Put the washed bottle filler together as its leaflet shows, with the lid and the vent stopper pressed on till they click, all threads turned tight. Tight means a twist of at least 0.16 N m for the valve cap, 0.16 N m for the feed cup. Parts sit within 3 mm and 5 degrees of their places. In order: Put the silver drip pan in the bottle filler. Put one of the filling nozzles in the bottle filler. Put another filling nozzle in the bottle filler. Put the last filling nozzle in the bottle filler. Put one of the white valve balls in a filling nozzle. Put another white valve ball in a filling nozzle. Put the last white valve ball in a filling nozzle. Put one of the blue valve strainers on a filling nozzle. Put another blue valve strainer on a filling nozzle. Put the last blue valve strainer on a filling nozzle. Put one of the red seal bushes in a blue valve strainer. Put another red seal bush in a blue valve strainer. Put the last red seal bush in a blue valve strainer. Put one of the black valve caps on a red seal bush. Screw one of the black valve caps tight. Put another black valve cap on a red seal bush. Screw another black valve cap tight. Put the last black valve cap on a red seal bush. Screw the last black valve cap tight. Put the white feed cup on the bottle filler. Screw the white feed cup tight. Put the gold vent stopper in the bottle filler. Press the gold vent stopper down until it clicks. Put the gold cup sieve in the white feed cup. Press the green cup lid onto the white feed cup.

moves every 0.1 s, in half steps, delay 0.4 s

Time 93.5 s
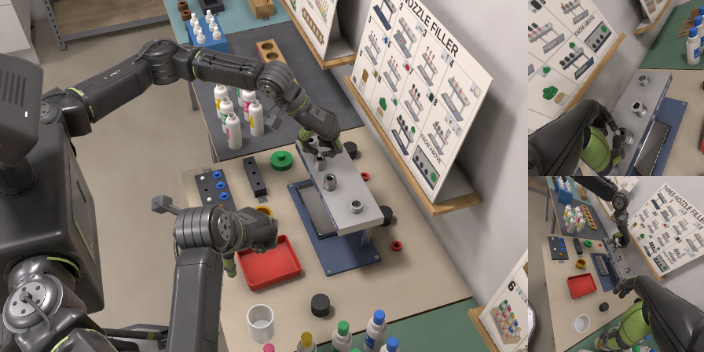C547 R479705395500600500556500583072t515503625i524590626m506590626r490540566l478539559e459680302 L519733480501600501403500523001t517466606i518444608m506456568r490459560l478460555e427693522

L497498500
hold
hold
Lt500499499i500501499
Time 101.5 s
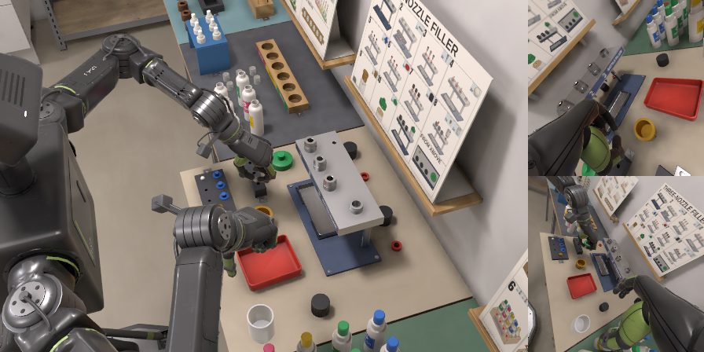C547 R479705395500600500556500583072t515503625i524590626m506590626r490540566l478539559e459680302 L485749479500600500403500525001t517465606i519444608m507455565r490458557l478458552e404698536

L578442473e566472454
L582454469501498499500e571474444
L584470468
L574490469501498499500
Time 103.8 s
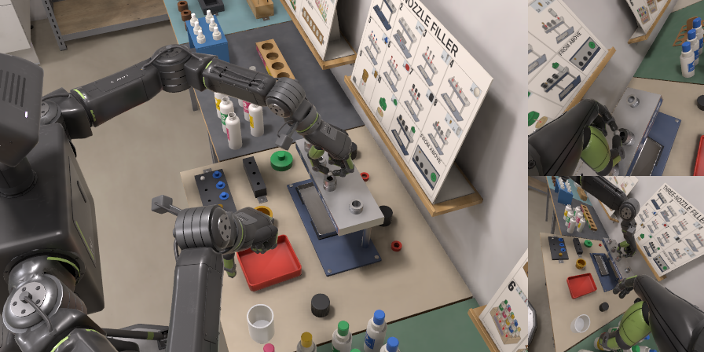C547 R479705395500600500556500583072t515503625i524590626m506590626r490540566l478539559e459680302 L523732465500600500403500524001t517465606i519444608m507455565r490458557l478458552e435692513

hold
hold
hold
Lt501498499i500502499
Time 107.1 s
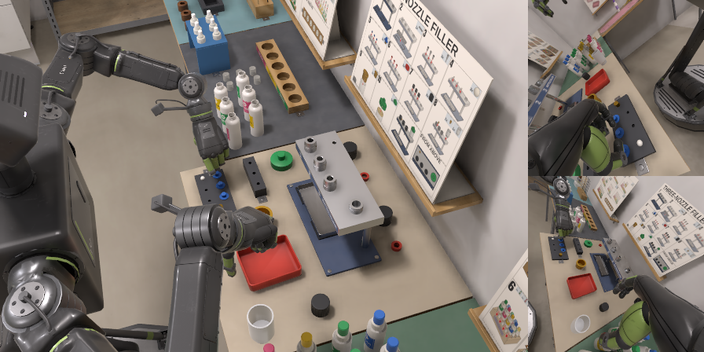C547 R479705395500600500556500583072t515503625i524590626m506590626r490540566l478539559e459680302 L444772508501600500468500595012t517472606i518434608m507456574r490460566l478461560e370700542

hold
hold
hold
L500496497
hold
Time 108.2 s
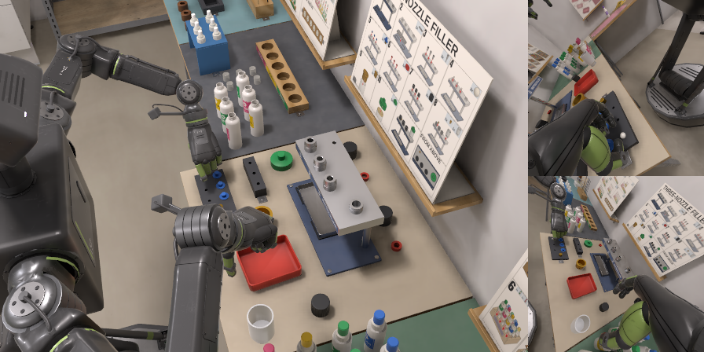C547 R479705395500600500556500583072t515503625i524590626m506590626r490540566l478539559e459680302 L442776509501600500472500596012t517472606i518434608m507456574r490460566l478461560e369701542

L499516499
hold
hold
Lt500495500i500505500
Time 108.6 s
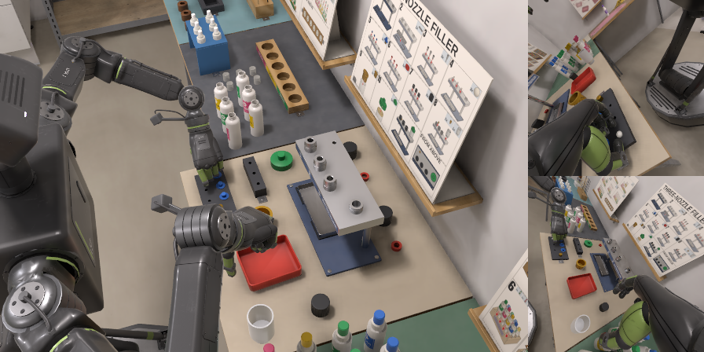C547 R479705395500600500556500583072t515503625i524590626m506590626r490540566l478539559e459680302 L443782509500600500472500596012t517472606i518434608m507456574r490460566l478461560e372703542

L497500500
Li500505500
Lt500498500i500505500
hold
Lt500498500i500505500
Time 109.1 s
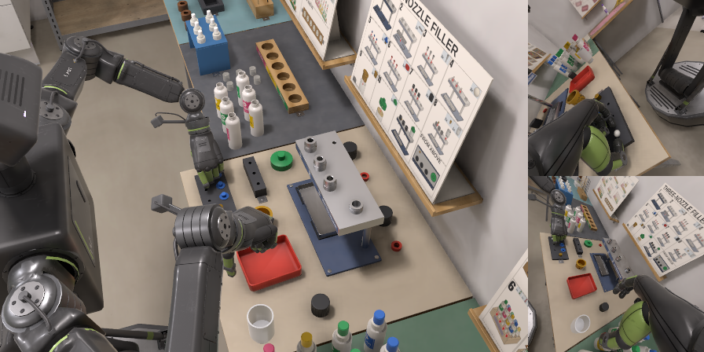C547 R479705395500600500556500583072t515503625i524590626m506590626r490540566l478539559e459680302 L443782508501600500472500596008t517470607i518437608m507456574r490460566l478461560e372702542

Lt500497500i500500501
Lt500500499i500501499
Lt501498498i501503498m500500498r500500498l501500498
Lm500500497r500500497
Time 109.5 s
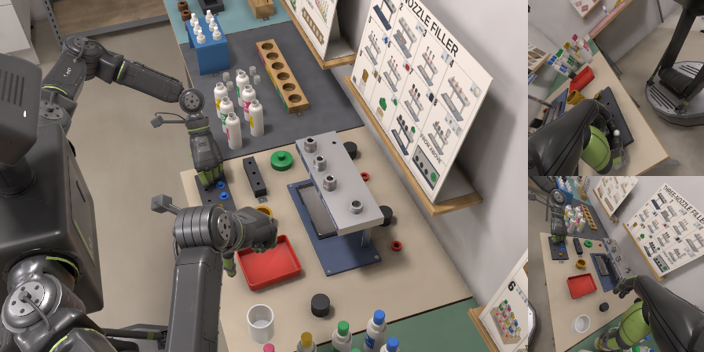C547 R479705395500600500556500583072t515503625i524590626m506590626r490540566l478539559e459680302 L443782509501600500472500596003t517467607i518442608m507456574r490460566l478461560e372702542

Lt501497499i501504499m500500497r500500497l501500497
Lt500497499m500500497r500500497
Lm500500497r500500497l501500497
Lm500500497r500500497
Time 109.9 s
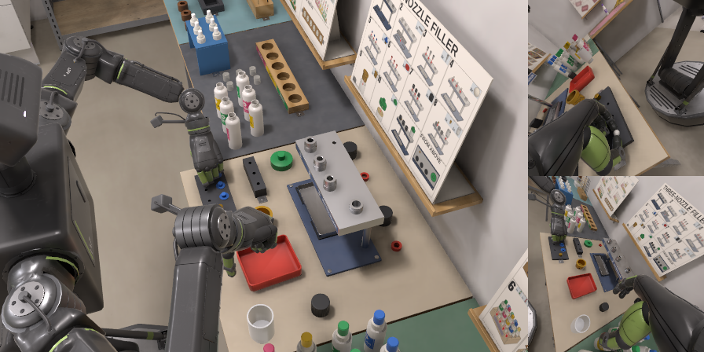C547 R479705395500600500556500583072t515503625i524590626m506590626r490540566l478539559e459680302 L443783509501600500472500596001t518466606i519443607m507456573r490460565l479461559e372702542

L499500499m500500497r500499497l500500498
Lm500500497l500499498
hold
L499496499m500499498r500499499
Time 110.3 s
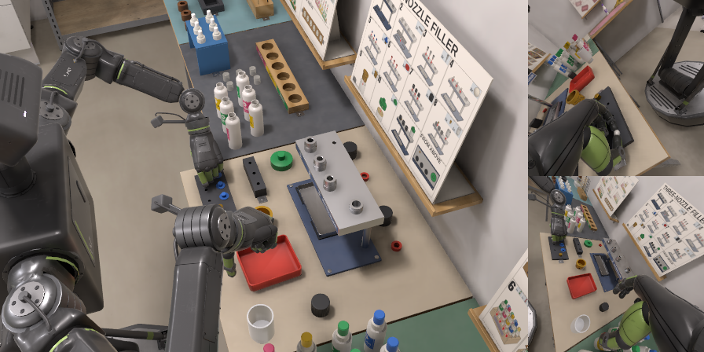C547 R479705395500600500556500583072t515503625i524590626m506590626r490540566l478539559e459680302 L443782509501600500472500596001t518466606i519444607m507456568r490460560l479461555e372702542

L499488499
L500480500t500496499i500504499r500499499l500499499
L501472499
L514458495500494500500
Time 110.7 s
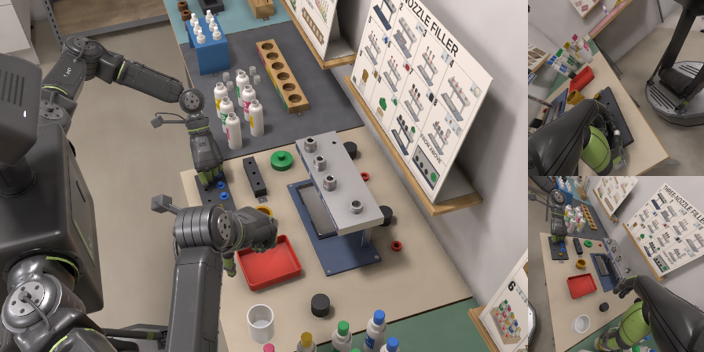C547 R479705395500600500556500583072t515503625i524590626m506590626r490540566l478539559e459680302 L443782509501600500472500596001t518466606i519444607m507456566r490459558l479460553e372702542

L536442492500488500500
L554434489500484500500t501497498i501503498
L566434487500480500500t501498499m500501502r500500501l500500501
L572438484500478500500r500500502l500501502
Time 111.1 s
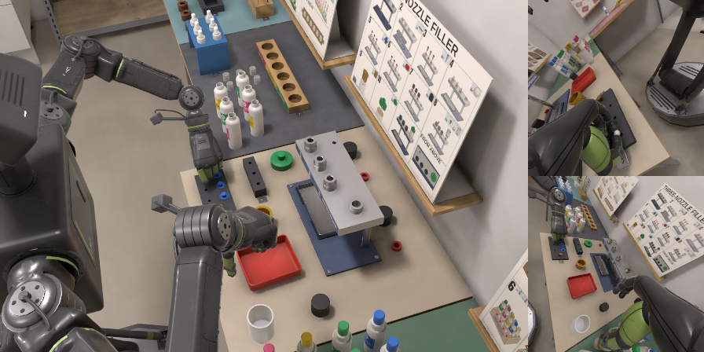C547 R479705395500600500556500583072t515503625i524590626m506590626r490540566l478539559e459680302 L444777508501600500470500595001t517466607i519444608m507455565r490458557l478459552e371701542

L575440484501476499500m500501502
L575440484501476499500m500500502
L575440484500476500500
L575440484500476500500e557488492
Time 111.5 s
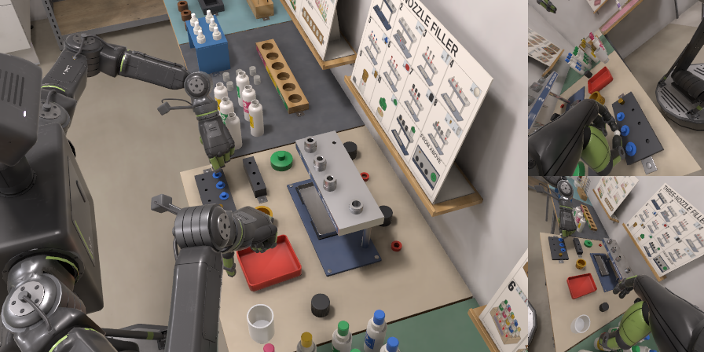C547 R479705395500600500556500583072t515503625i524590626m506590626r490540566l478539559e459680302 L456765506500600500459500591001t518466607i519444608m507456566r490458558l478459553e378701542

L573440486501476499500e556484490
L572438484501478499500e556484488
L572438484500478497500e560486484
L575440484500476497500e561480481
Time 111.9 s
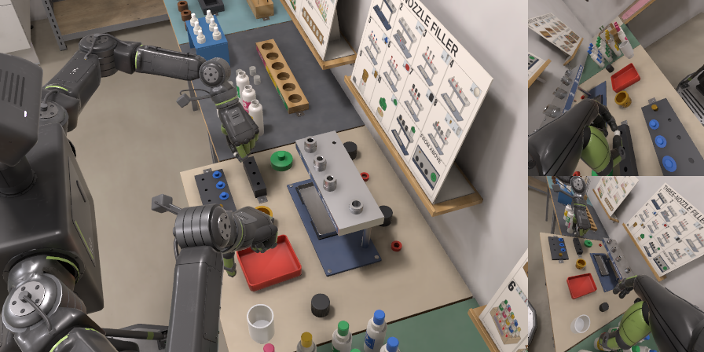C547 R479705395500600500556500583072t515503625i524590626m506590626r490540566l478539559e459680302 L472752503500600500443500582001t518466607i519444608m507456568r490458559l478460554e389700540

L576444483500476500500
L579452483500474500500
L583462485501472499500
L580478487501472499500t500497499
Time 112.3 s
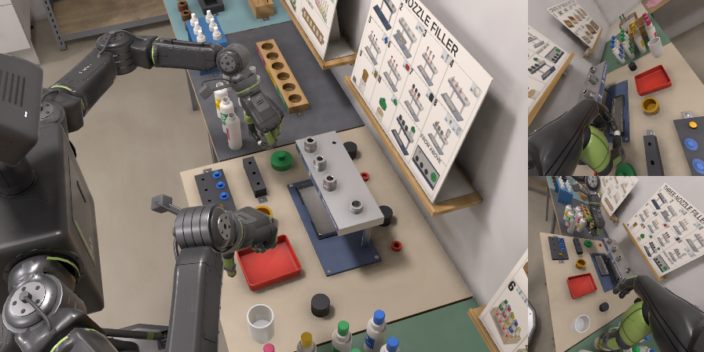C547 R479705395500600500556500583072t515503625i524590626m506590626r490540566l478539559e459680302 L488739500501600500430500572001t518466607i519444608m507456568r490458559l478460554e402696537

L567502488501476499500t500496498m500500499
L544512493501484499500i500504498m500500498r499500499l501499499
L517506498t501495498
Lm500500498l500499498
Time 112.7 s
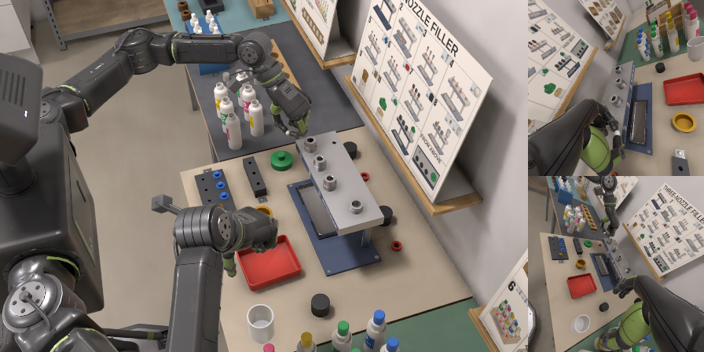C547 R479705395500600500556500583072t515503625i524590626m506590626r490540566l478539559e459680302 L506730497500600500417500556001t518466607i519444608m507456568r490458559l478460554e417692530

Lt501497499i501503499l500500499
Lm500500501l500501500
Lr500500501l501501501
Lm500500502l501500502
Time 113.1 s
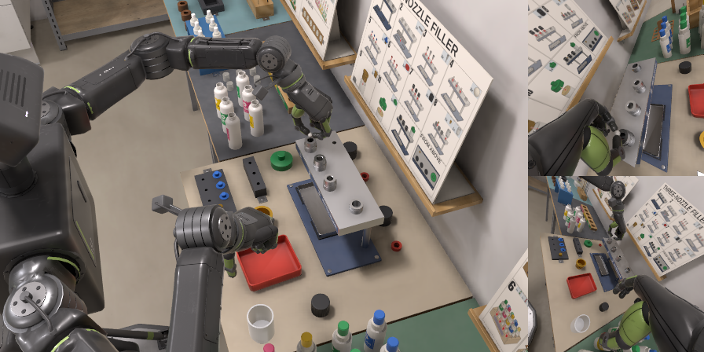C547 R479705395500600500556500583072t515503625i524590626m506590626r490540566l478539559e459680302 L514731495500600501412500548001t518466606i519444608m507456566r490458559l479459553e421692527

L499500501i500503498r500500502
hold
hold
hold
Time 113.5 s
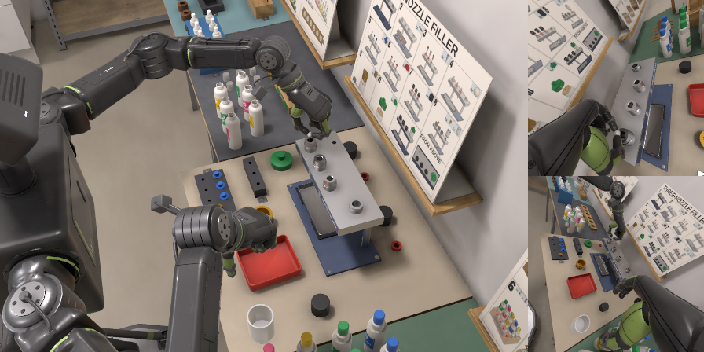C547 R479705395500600500556500583072t515503625i524590626m506590626r490540566l478539559e459680302 L514731495500600501412500548001t518466607i519444608m507456567r490458559l479460554e421692527

L496500498
L496504498
L499508499
L499508499
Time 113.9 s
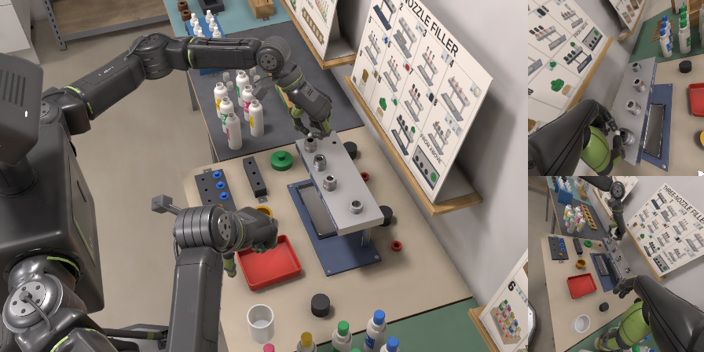C547 R479705395500600500556500583072t515503625i524590626m506590626r490540566l478539559e459680302 L514732496500600501412500548001t518466607i519444608m507456567r490458561l479459555e421693527

L497506500
L497504500
hold
hold
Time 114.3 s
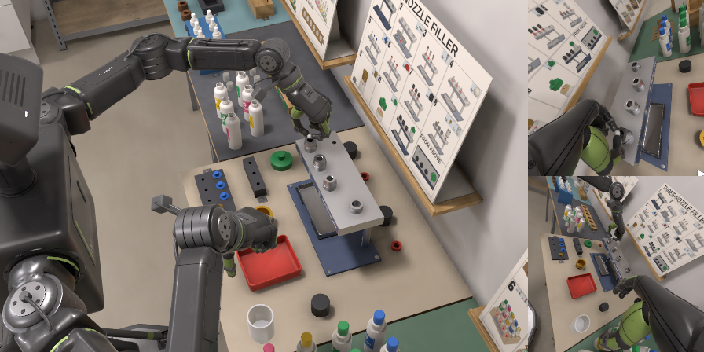C547 R479705395500600500556500583072t515503625i524590626m506590626r490540566l478539559e459680302 L514733495500600501412500548001t518466607i519444608m507456567r490458561l479459555e421693527

hold
Lt500499499i500502499
Lt500499500i500501500
Lt500502500i500498500
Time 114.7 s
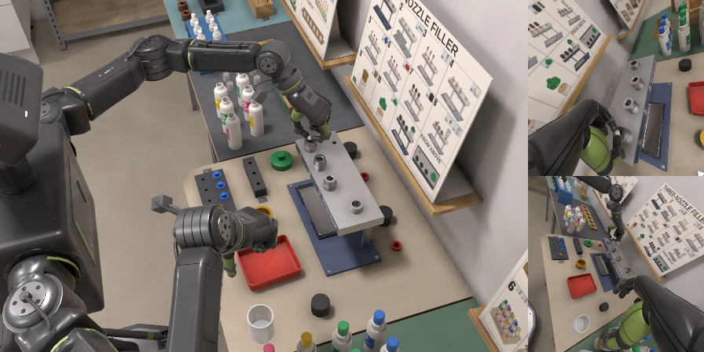C547 R479705395500600500556500583072t515503625i524590626m506590626r490540566l478539559e459680302 L514734495500600501412500548001t518466607i519444608m507456567r490458561l479459555e421694527

Lt500505501i499496500
Lt500507500i499492499m500500502r500500501l500501501
Lt500503500r500501503l500500502
Lt500500499m499500505r500502503l500500502
Lm499500505r500501503l500500502
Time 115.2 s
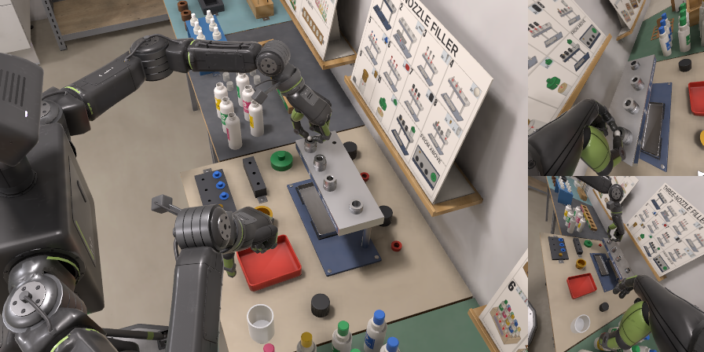C547 R479705395500600500556500583072t515503625i524590626m506590626r490540566l478539559e459680302 L514734495500600501412500548005t518468607i518442608m507456567r490458561l479459555e421694527

L497492500r500500502
L497480500m500500502r500500502l500500501
L497478500l501500501
L499486499
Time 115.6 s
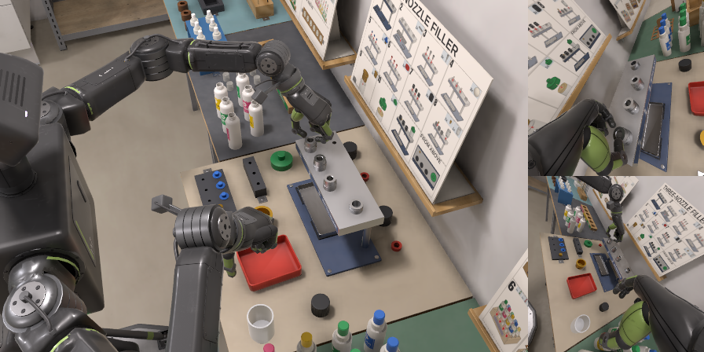C547 R479705395500600500556500583072t515503625i524590626m506590626r490540566l478539559e459680302 L514734495500600501412500548011t518471607i518435607m506456572r490460564l478460557e421694527

Le500488500
Ll500501501
hold
hold
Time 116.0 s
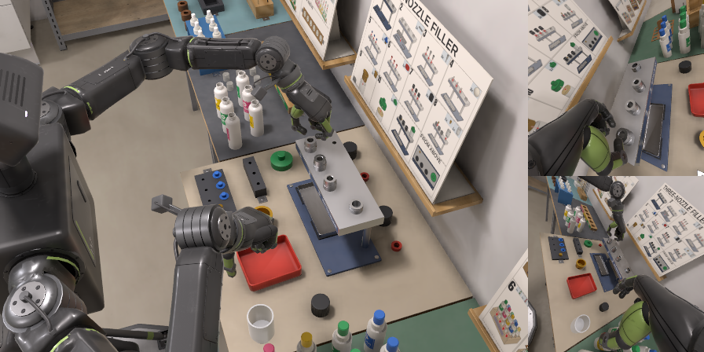C547 R479705395500600500556500583072t515503625i524590626m506590626r490540566l478539559e459680302 L514731495500600501412500548010t518471606i518435607m506457574r490460566l479460558e421693527

Lt500500501i500499502
Lt500506509i498491511
Lt500518517i497476517
Lt499532515i498468513
Lt500531508i500475505
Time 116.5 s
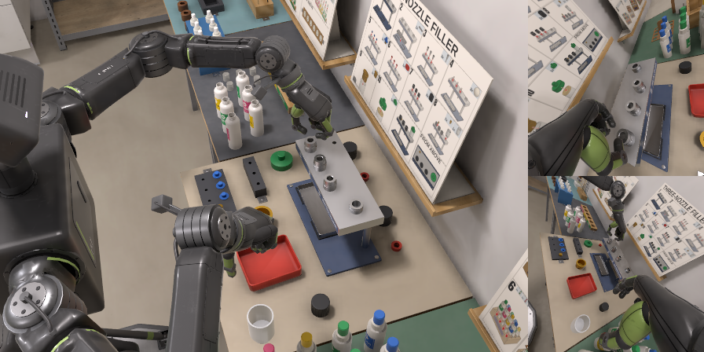C547 R479705395500600500556500583072t515503625i524590626m506590626r490540566l478539559e459680302 L514731495500600501412500548011t518471607i517434608m506457574r490460566l478461559e421691527

Lt498522500i501488500
Lt498510498i501494498
hold
Li500497499
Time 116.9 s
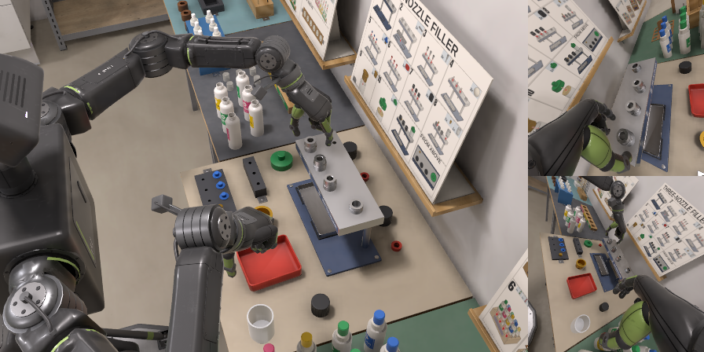C547 R479705395500600500556500583072t515503625i524590626m506590626r490540566l478539559e459680302 L514731495500600501412500548058t517502625i515401625m506456574r490460566l478461559e421691527

hold
L490494498500498500500t500483501i500512500
L478488493500496500500i500512501
L467484490499496499500t500486500i500513500
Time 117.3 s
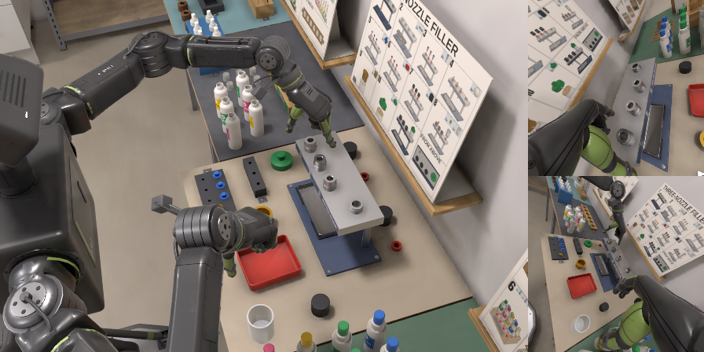C547 R479705395500600500556500583072t515503625i524590626m506590626r490540566l478539559e459680302 L514731495500600501412500548069t515512623i515398625m506456574r490460566l478461559e421691527

L460488488499496499500t499487500i499512500
L454494490500494500500t499485500i499513500
L445504493500494500500t500485500i500512500
L437514495500492500500t500489500i500512500
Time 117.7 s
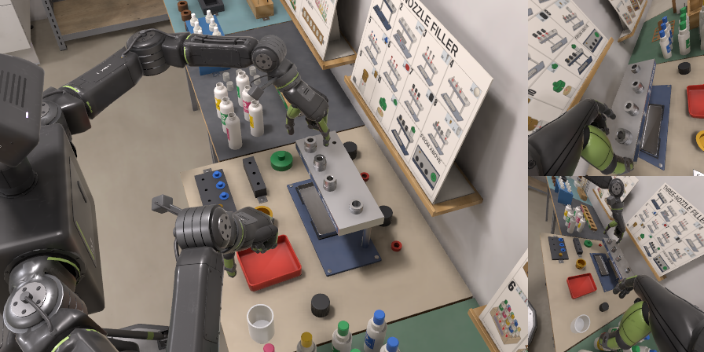C547 R479705395500600500556500583072t515503625i524590626m506590626r490540566l478539559e459680302 L510729494501600501411500546047t516495624i515409625m506456574r490460566l478461559e417690529

L427528496499490501500t500492500i500512500
L422536497499490501500t500502500i500502500
L425544500500492500500t501496499i501507499m500500498r500500498l501500499
L428548500500492500500t500497500i500503500m500500501r500500501l501500500
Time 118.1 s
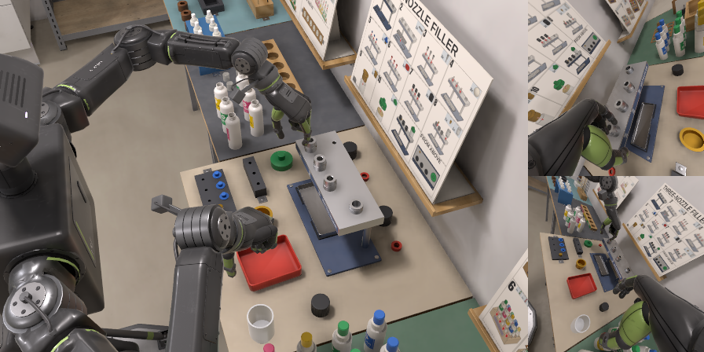C547 R479705395500600500556500583072t515503625i524590626m506590626r490540566l478539559e459680302 L497731492501600501409501541021t515477624i515427625m506456574r490460566l478461559e408691535

L429552499499492501500t500497500m500500501r500500501
L431554500499492501500t500501500m500500501r500500501l500500501
L431556500500490500500t500496500i500506499m500500499r500500499l500500499
L432558499500490500500t500499501i500501500m500499500r500499500l500500501
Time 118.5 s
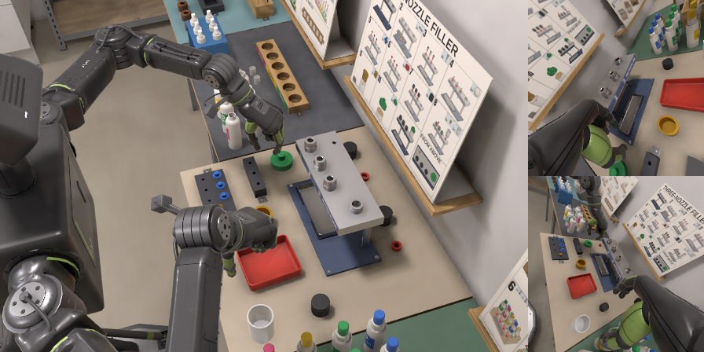C547 R479705395500600500556500583072t515503625i524590626m506590626r490540566l478539559e459680302 L483740492501600501406501535015t515475624i515433625m506457573r490460565l479461559e394694540

L435560499500492500500t500497500i500504499m500500499r500500499l500500499
L442560501500494500500t500501500i500498500m500500501r500500501l500500501
L449562500501494501500i500498500
L462558499t500501500e483506499
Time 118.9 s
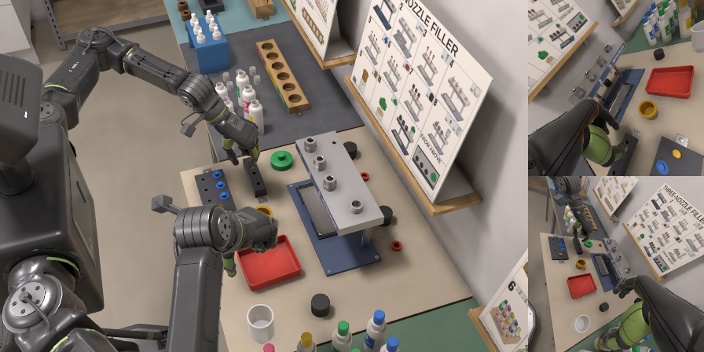C547 R479705395500600500556500583072t515503625i524590626m506590626r490540566l478539559e459680302 L469753493501600500404501529011t515472624i515436625m506456574r490460566l479461559e381697542

L477548499500496500500e494504500
L492530500
L496512498
hold
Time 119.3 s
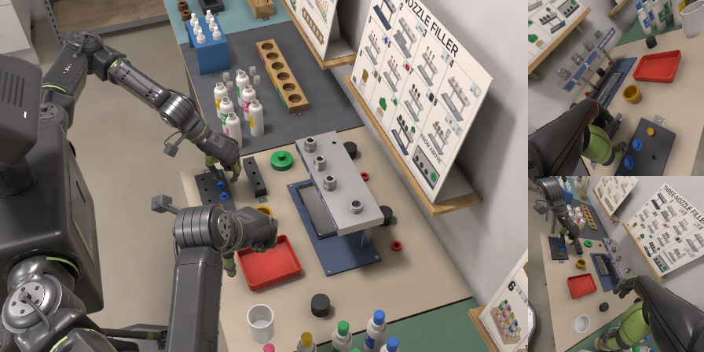C547 R479705395500600500556500583072t515503625i524590626m506590626r490540566l478539559e459680302 L458766493501600501403501525013t515473624i515434625m506456574r490460567l478461560e374699542

hold
hold
L499510499
L500524500
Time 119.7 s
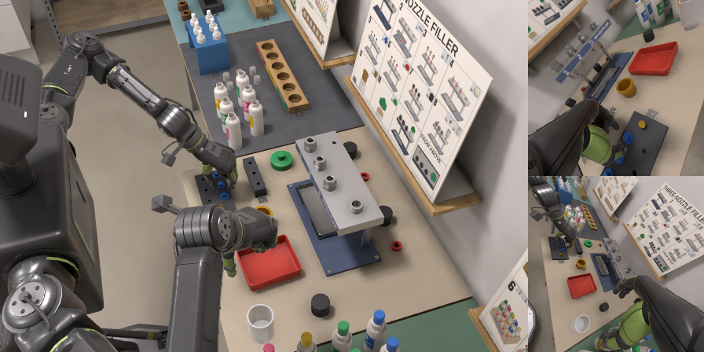C547 R479705395500600500556500583072t515503625i524590626m506590626r490540566l478539559e459680302 L457770493501600500403501523013t515473624i515434625m506456575r490460567l478461560e374699542

L499528499
L499524499
L499516499r500500499
hold
hold
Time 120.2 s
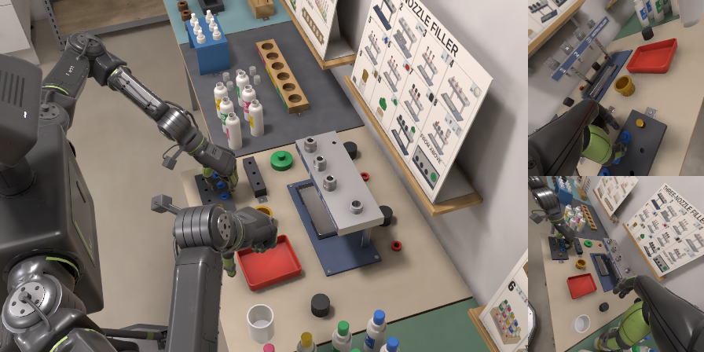C547 R479705395500600500556500583072t515503625i524590626m506590626r490540566l478539559e459680302 L457775493501600501403501523013t515473624i515434625m506456575r490460567l478461560e375701542

Lt500495500i500504500
hold
Li500504500
Lt500496500i500504500
Lt500496500i501504500
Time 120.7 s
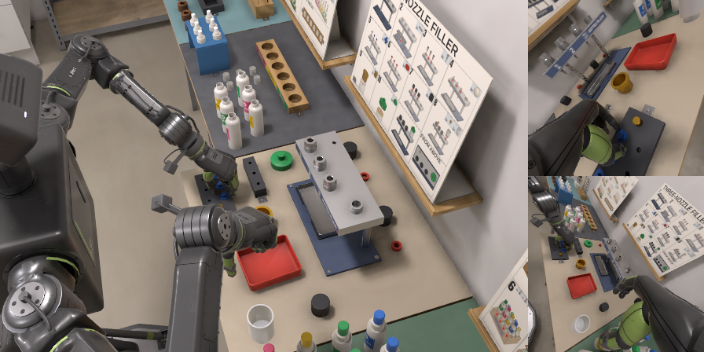C547 R479705395500600500556500583072t515503625i524590626m506590626r490540566l478539559e459680302 L457777493501600500403501523012t515473624i515434625m506456575r490460566l478461560e376702542

Lt500496500i501504500
Lt499500500i500501500
Lt500496499i500504499m500500499l501500499
Lt501492497i501508497m500500497r500500497l501500497
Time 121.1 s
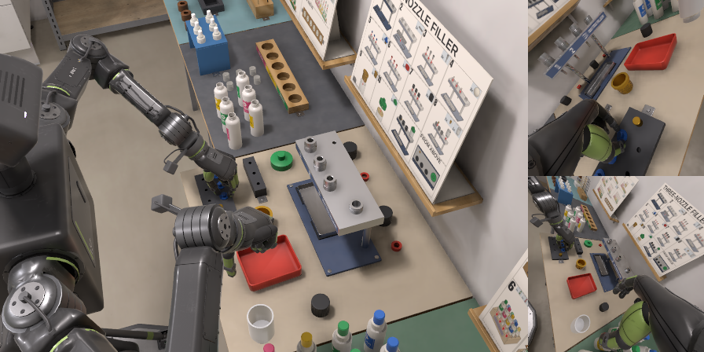C547 R479705395500600500556500583072t515503625i524590626m506590626r490540566l478539559e459680302 L457777493501600501403501523003t515466624i516440625m506456575r490460566l478461560e376702542

hold
Lt501491497i501509497m500500497r500500497l501500497
Lt501492498m500500497r500500497l501500497
Lm500500497
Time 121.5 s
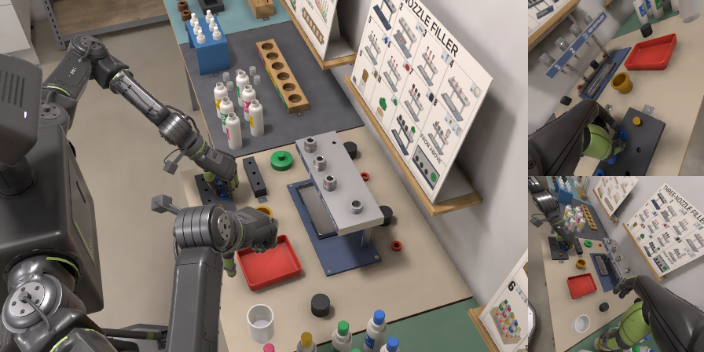C547 R479705395500600500556500583072t515503625i524590626m506590626r490540566l478539559e459680302 L457777493501600501403501523002t515466624i516441626m506456574r490460566l479461559e376702542

Lm500500497r500500497l500500498
Li501508498m500500497r500499497l500500498
hold
Lm500500497r500499498l500499498
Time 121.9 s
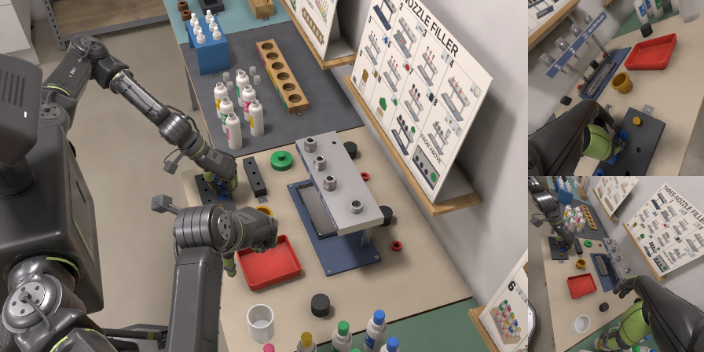C547 R479705395500600500556500583072t515503625i524590626m506590626r490540566l478539559e459680302 L457777493501600501403501523001t515465624i516442625m506456570r490460561l479461555e376702542

L499496499
L500484500m500500497r500499498
L501468499
L515450492m500499498r499499499l500499499
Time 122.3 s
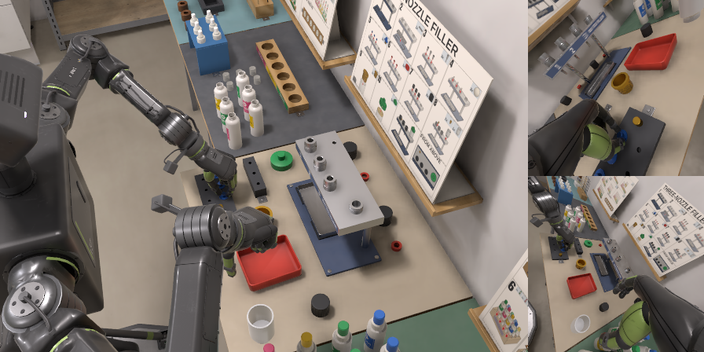C547 R479705395500600500556500583072t515503625i524590626m506590626r490540566l478539559e459680302 L457777493501600501403501523001t515465624i516442626m507456567r490460558l479461553e376702542

L534438483
L557430473
L575430467r500498499l500499500
L586430464
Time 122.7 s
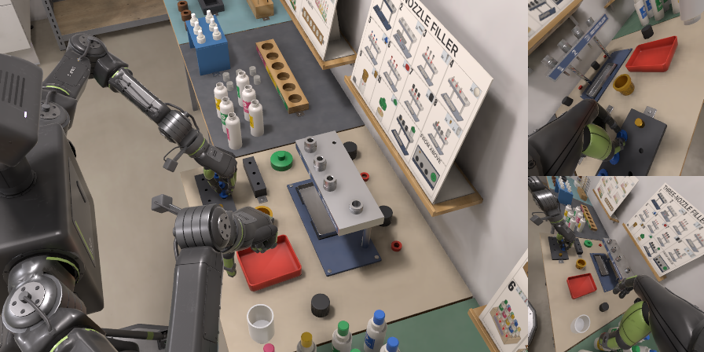C547 R479705395500600500556500583072t515503625i524590626m506590626r490540566l478539559e459680302 L458773493501600501403501523001t515465624i516442626m507456564r490459557l479460552e376700542

L587430460
L586430461e594480473
L584428462
L584428462
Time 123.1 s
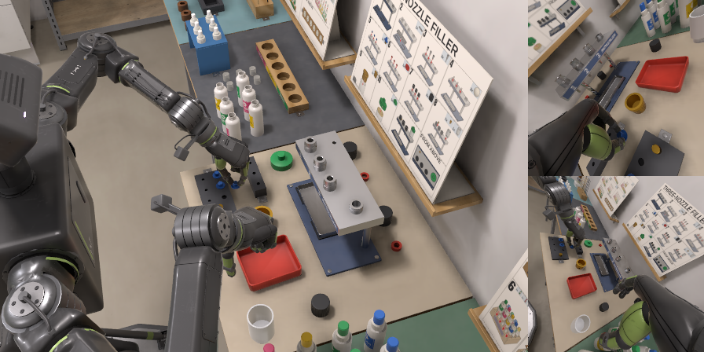C547 R479705395500600500556500583072t515503625i524590626m506590626r490540566l478539559e459680302 L471758487501600500403501523002t515465624i516442626m507455563r490457556l478458551e390700540

L584430462500500500500
L584430462
L584432462
L584440462
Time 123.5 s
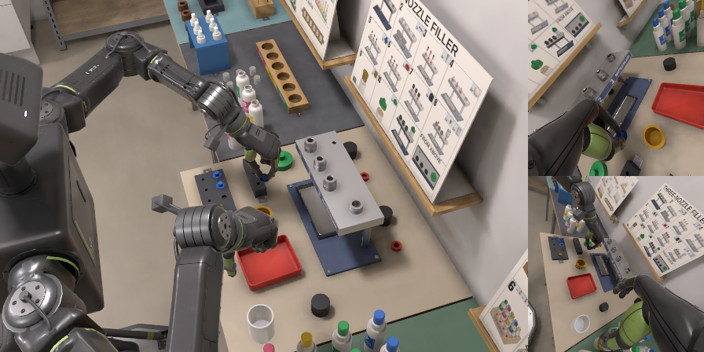C547 R479705395500600500556500583072t515503625i524590626m506590626r490540566l478539559e459680302 L490743478500600500403500523002t515465624i516442626m507455563r490457556l478458551e410695534

Re500500500 L583450464e567472437
L568474468e556480442
L551492479
L526502490
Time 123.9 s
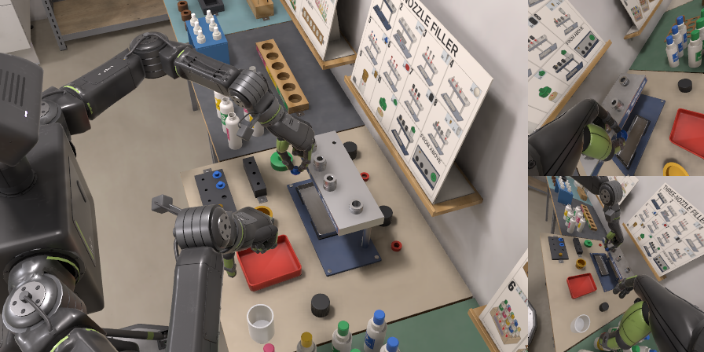C547 R479705395500600500556500583072t515503625i524590626m506590626r490540566l478539559e459680302 L508729470500600500403500524002t515465624i516442626m507455563r490457556l478458551e427690522

L506500497
hold
hold
hold
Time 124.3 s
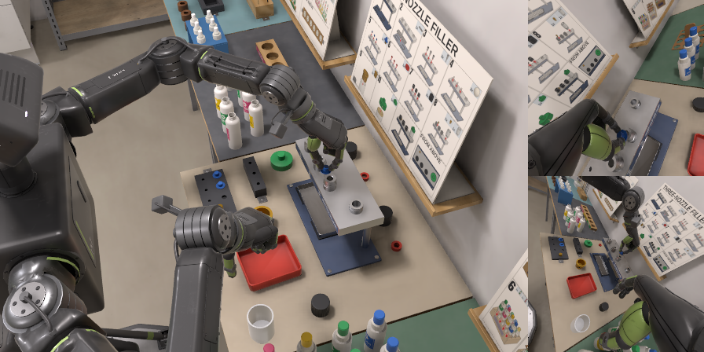C547 R479705395500600500556500583072t515503625i524590626m506590626r490540566l478539559e459680302 L522724464500600501403499524002t515465624i516442626m507455563r490457556l478458551e436687512

hold
L498500504490500501500
L497502505483500499500
L497508505486500499500
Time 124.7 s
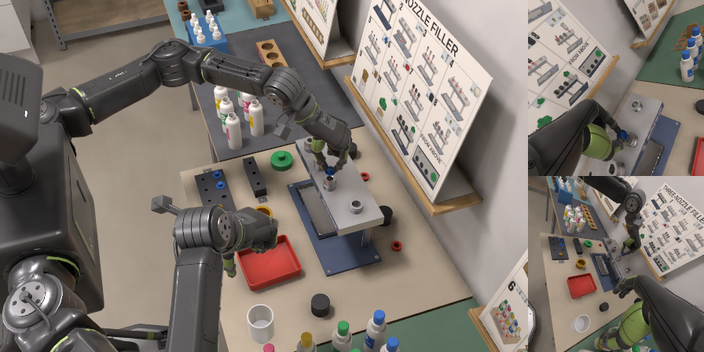C547 R479705395500600500556500583072t515503625i524590626m506590626r490540566l478539559e459680302 L523724464500600501403500523002t515465624i516442626m507455563r490457556l478458551e436687512

L496510501
L497512500
L497514500
L497512500
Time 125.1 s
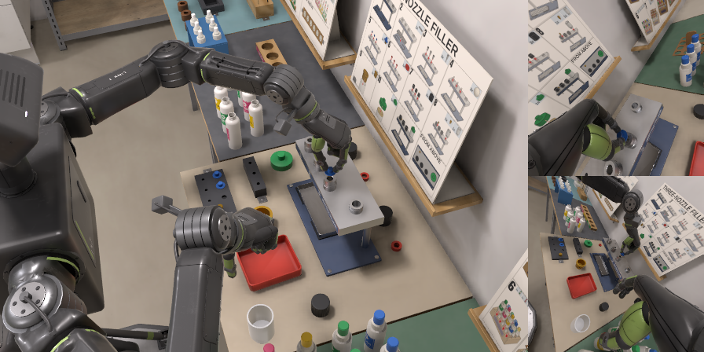C547 R479705395500600500556500583072t515503625i524590626m506590626r490540566l478539559e459680302 L523725464500600492403502523002t515465624i516442626m507455563r490457556l478458551e434690514

L499508501
L499504501
hold
hold
